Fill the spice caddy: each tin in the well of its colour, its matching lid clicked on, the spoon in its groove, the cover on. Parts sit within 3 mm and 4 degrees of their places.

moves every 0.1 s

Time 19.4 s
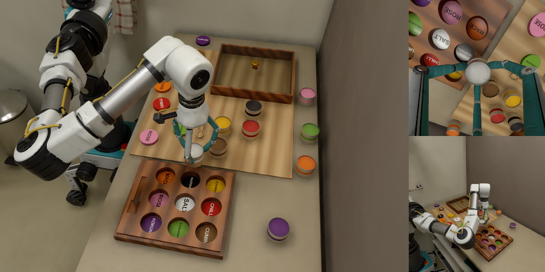C551 R490690387500600501518499598046t500472697i527517699m475516698e410651363

R485501437
R486503443
R488505450t500532490i457472480m542475481
R491510462
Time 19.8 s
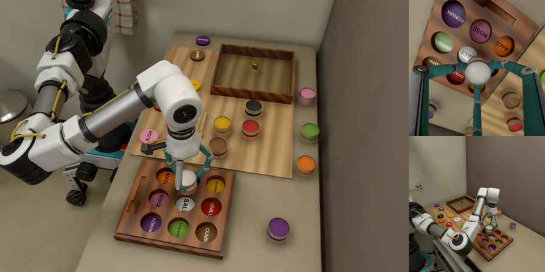C551 R486691367500600502518498598046t500472698i527516699m475516698e401654362

R494512474t500531490i458472480m541476481
R496510487i459473481m541476482
Rt500530490
R499500500t500531490i457472480
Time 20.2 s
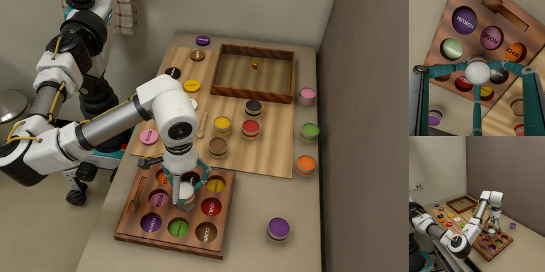C551 R485695362500600501518499598046t500472698i527516699m475516698e398655362

hold
Ri457472479m542475481
hold
hold
R499498502
R500498502
hold
R500498502
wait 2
R499500500501500501500
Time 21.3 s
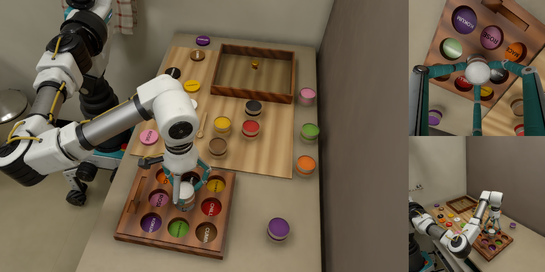C551 R485695362500600501518499598046t500472698i527516699m475516698e399655362

R499503499
R499506499
R499509500
R499509501
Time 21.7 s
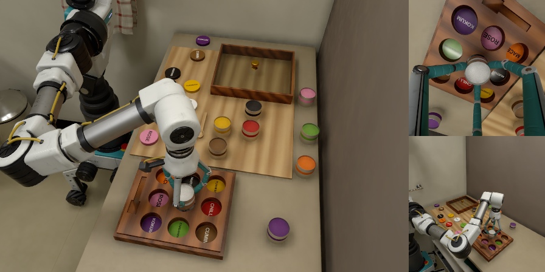C551 R485697362499600502518498598046t500472698i527516699m475516698e398655362

R499510501
R500511501
R499512501
R499509501
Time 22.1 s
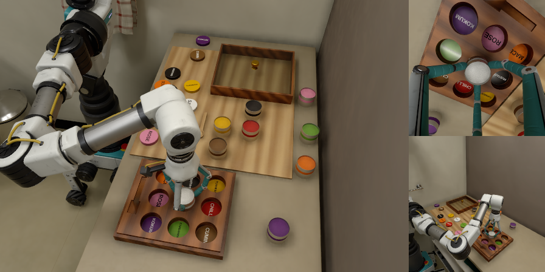C551 R485702362499600502518498598046t500472698i527516699m475516698e397656362

R499505502t500523493i466478486m532481487
R499501502t500508498i488492497m511493497
R499500502t500499500i501500500m499500500
Rt500499500i501501500m499501500
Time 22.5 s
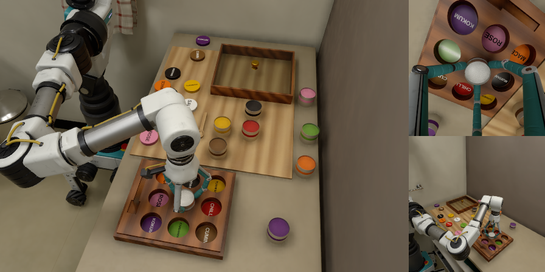C551 R485703362499600502518498598049t500470698i528516699m474516699e397656362

Rt500499500i501501500m499501500
Rt500499500i501501500m499501500
Rt500495500i504502500m495503500
Rt500494501i504502500
hold
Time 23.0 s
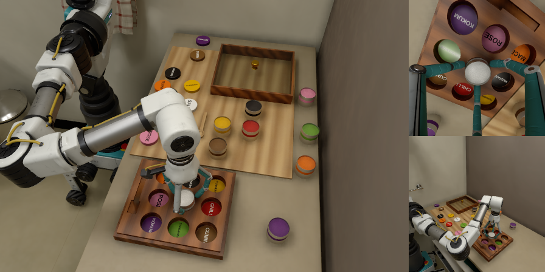C551 R485704362499600502518498598060t500465698i532519699m469519699e397656362

Rm498500501
Rt500499501
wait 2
R500485502t500498500i502500501m499501500
R502473506e509492499
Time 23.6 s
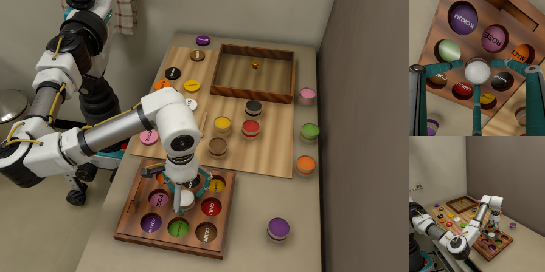C551 R485702362499600502518498598065t500461700i534520700m467519700e397656362

R509468519
R516472534m499500500
R522481548
R526488554499500500500
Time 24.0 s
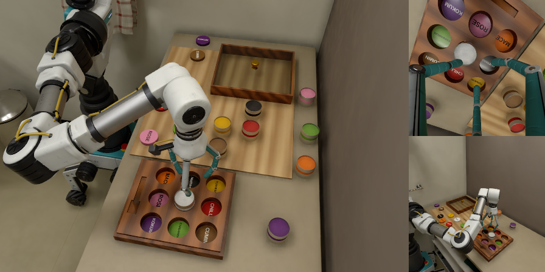C551 R490694371500600502518498598067t500460700i535520700m466520699e404653363

R527493557
R527497557
R526499556499500500500
R525501554e535494508
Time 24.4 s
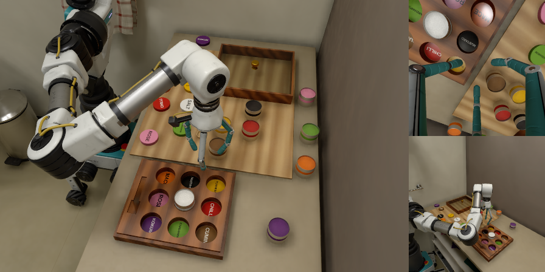C551 R500692392499600500518500598067t500460700i535520700m466520699e417651365

R523502550
R520504544
R515508533
R510511522
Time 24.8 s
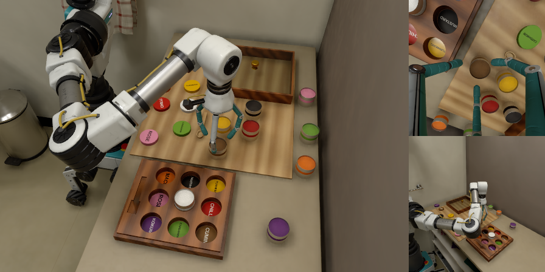C551 R507695406499600500518500598067t500460700i535520700m466520699e428649368

R505509512
hold
hold
hold
hold
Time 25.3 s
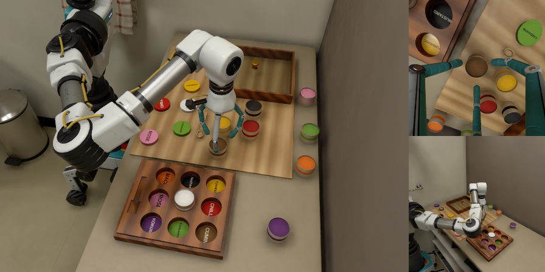C551 R508697408499600500518500598067t500460700i535520700m466520699e430650368

hold
R499505501
R499511501
R498517501
R499517501t500503500i497499500m502499500
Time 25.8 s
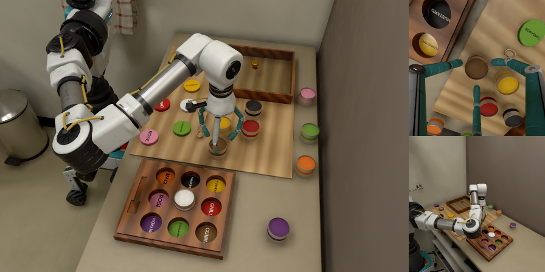C551 R508700408499600500518500598067t500460700i535520700m466520699e429651368

R499514501t500505500i495498500m504498500
R499509501t500505500i495498500m504498500
R499504501t500505500i495497500m504498500
Rt500505500i495497500m504497500
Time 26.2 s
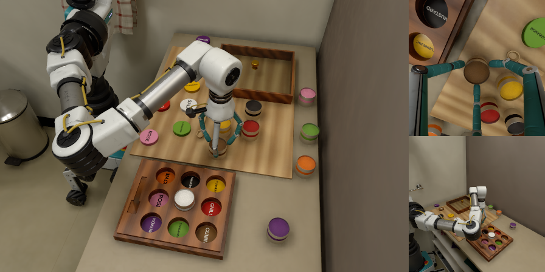C551 R508704408499600500518500598056t500466700i530517700m470518700e428653368

Rt500504500m504497500
R499497501t500512497i485491495m515491496
R499489500t500525492i469482488m531483489
R499478497t500532489i461477483m539478484
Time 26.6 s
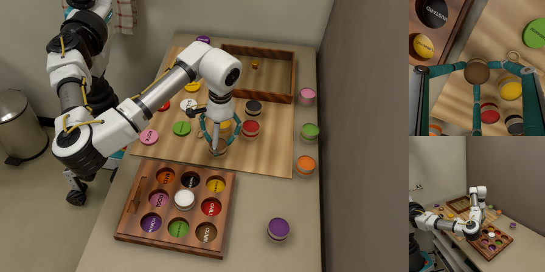C551 R508704408499600500518500598048t500470699i526515699m473516699e428653368

R498470485t500527491i465479486m535479486
R495467470t500524493i467480487m532479487e488491497
R493472453t500522494i469481488m531480488e482494495
R491479442m530480489e478497494
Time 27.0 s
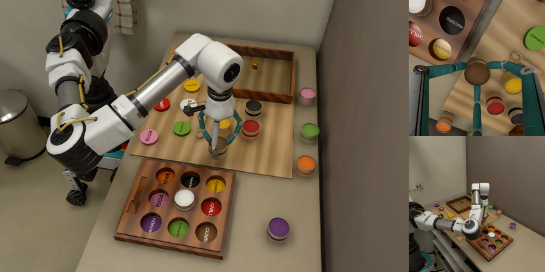C551 R507694399500600500518500598047t500471698i525516699m473516699e425650367

R490488436m531480488
R490492433t500522494
R490495433
R490497433
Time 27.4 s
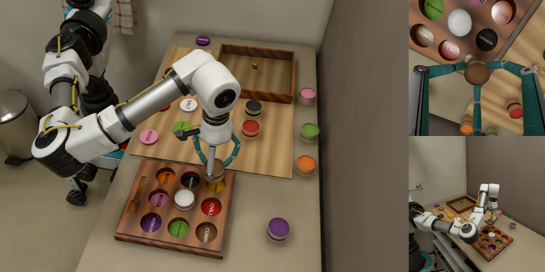C551 R504691376499600501518499598047t500471698i525516699m473516699e418651365

R490499434500500500500
R490500436
R491501442e497500499
R492503449t500521494i470482489e498499500
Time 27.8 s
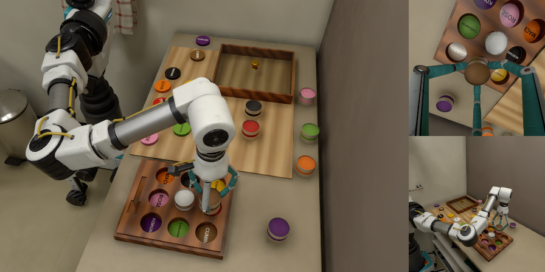C551 R501692353499600502518498598047t500471698i525516699m473516699e416652364

R494506460
R495508471
R496507485t500524493i468481487m533480487
R498504494i467480487m534479487
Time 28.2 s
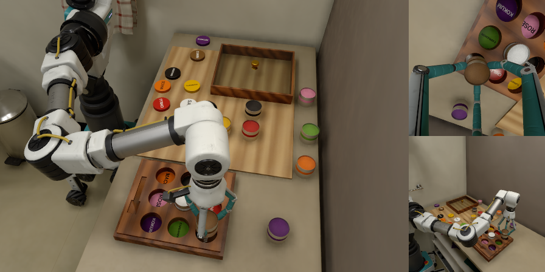C551 R499695341499600502518499598047t500471698i525516699m473516699e415652364

hold
hold
R499500501500500499500
R498503500500500498500
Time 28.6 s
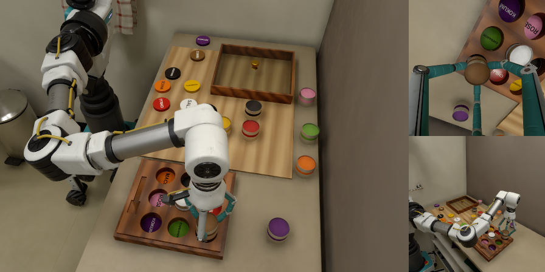C551 R499695341500600501518499598047t500471698i525515699m473516699e415652364

R498505500
R498507500
R499509501
R499510501
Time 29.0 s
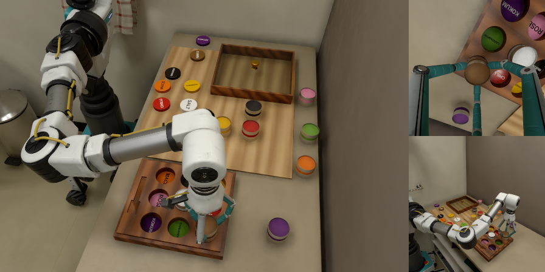C551 R499698340501600501518499598047t500471698i525515699m473516699e413653364

R499511501
R499512501
R499510502
R499506502t500518496i475485492m525484491
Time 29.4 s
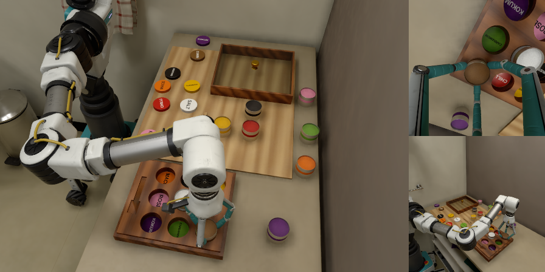C551 R499703340501600501518499598047t500471698i525515699m473516699e412654363

Rt500506499i491495498m509494498
Rt500499500i501500500m499500500
Rt500499500i501501500m499501500
Rt500499500i501501500m499501500
Rt500498500i502501500m499501500
Rt500495500i506503500m496502500
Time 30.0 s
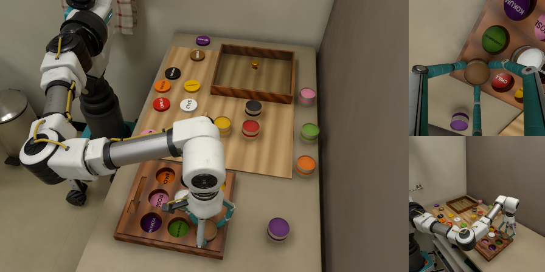C551 R499704340501600501518499598053t500468699i528517699m471517699e412655363

Rt500494500m496502500
Rt500496501
Rt500498501
hold
hold
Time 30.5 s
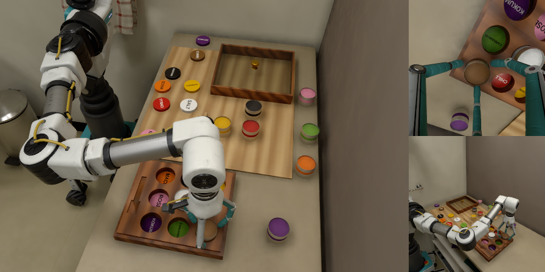C551 R499704340501600501518499598063t500462699i533520699m467519699e412655363

R500484502500501500500t500498500i502500500m498501500
R502471506
R509466523500502500500
R515473541500503500500
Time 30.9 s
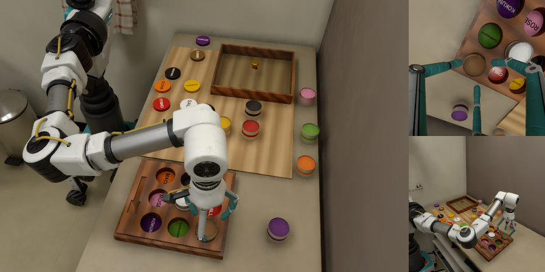C551 R501696344501600501519498598067t500460699i534520699m466520699e414653364

R521483556500504500500e518493504
R524489562500505500500
R525493564499505500500
R525497565500505501500
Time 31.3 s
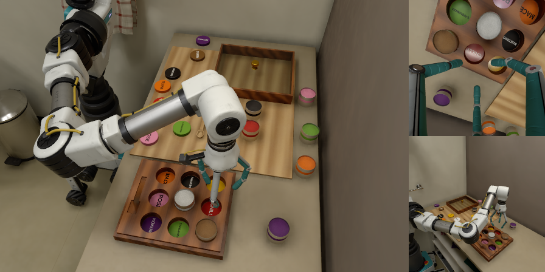C551 R508692362501600501524499597067t500460699i535520699m466520699e420651365

R526499564500506501500
R525499564500506500500e531495510
R525498564500506500500
R524498564500506500500
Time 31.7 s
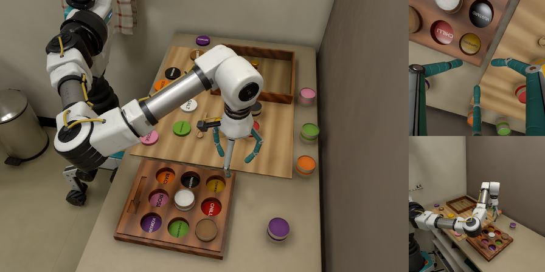C551 R517692384501600500531500595067t500460699i535520699m466520699e431649369

R524499564500506500500
R525500564500506500500e536490518
R525500563500506500500e535486520
R524500561501505500500e533484521
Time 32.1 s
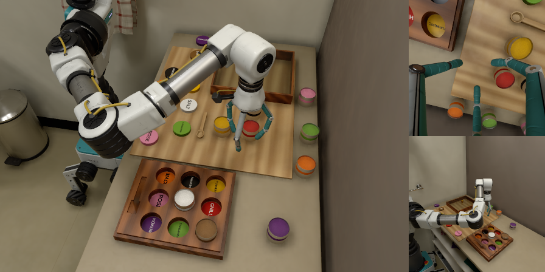C551 R527693408500600499539501592067t500460699i535520699m466520699e443646375

R521501556501504500500
R519504549500503500500
R514509538500503500500
R510512527
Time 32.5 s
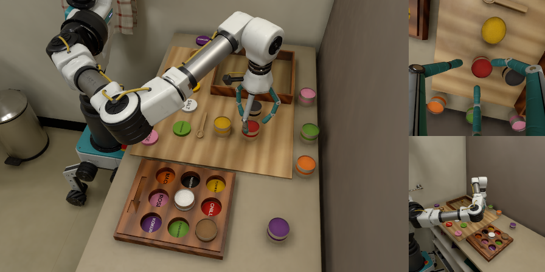C551 R533695424499600499542501591067t500460699i535520699m466520699e454643382

R504509514
R501504507
hold
hold
hold
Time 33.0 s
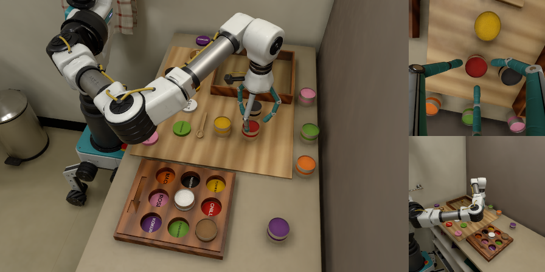C551 R534697426500600500543500590067t500460699i535520699m466520699e456644383

R499505500
R499511500
R499516500
R499517500t500503500i498499500m502498500
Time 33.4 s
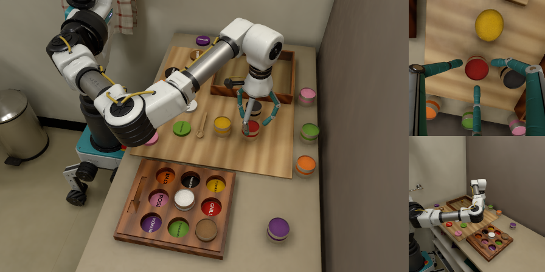C551 R534701426500600500543500590067t500460699i535520699m466520699e455646383

R499513501t500508500i493496500m507496500
R499509501t500505500i496498500m508495500
R500505501t500505500i496498500m504498500
Rt500501500i499500500
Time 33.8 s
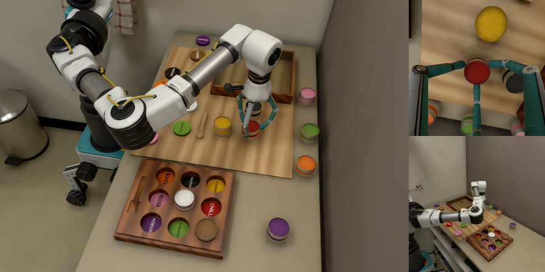C551 R534705426500600500543500590053t500467699i529517699m472516699e455648382

Rt500513497i484491496m515491496
R499497501t500532490i461478485m538478485
R498488501t500547480i443467469m556468469
R497479498500501500500t500544483i446468472m553470472
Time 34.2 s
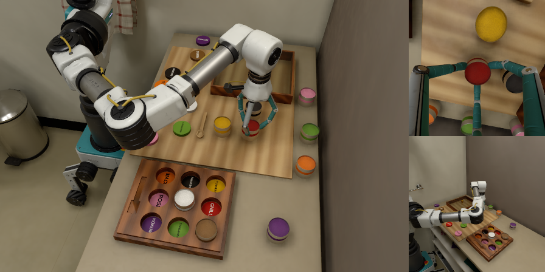C551 R534703426500600500543500590046t500472697i526517699m475516699e455648382

R493470488500503500500t500538486i452469476m548471476
R487469476500505500500t500534488i455470478m545472478e484488491
R480473461500507500500t500532489i457471480m543473480
R475478451500508500500t500532490i458472481m542474481
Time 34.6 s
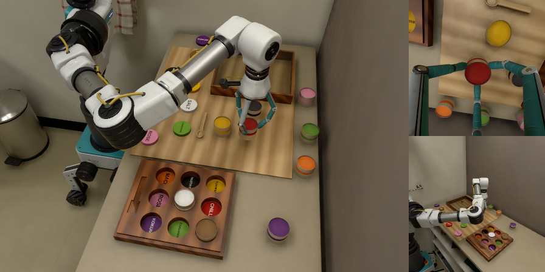C551 R530694416500600500548500588046t500472697i527517699m475516699e450644380

R472486445500510500500t500531490
R472491443500511500500
R471495442500511500500i459473481m541475481e460504480
R471496442500511500500t500531490
